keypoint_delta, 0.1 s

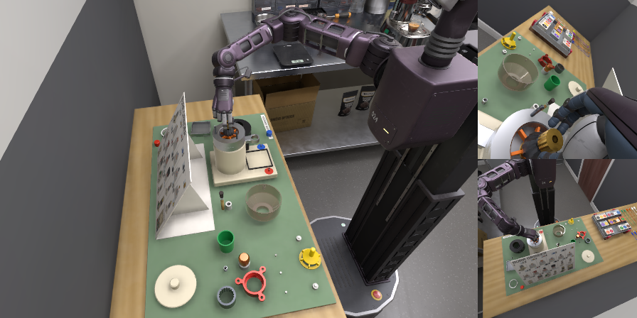R -48 623 755, 0 100 1, -5 1 -100, 29, tips 12 19 104, 20 60 105, 5 60 105, -8 34 55, -17 33 50. Base. Camera 1665, -2 73 69, 100 2 0

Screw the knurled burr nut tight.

R499500499485500500518499495t500501500i500500500m500500500l500500500 B500500500
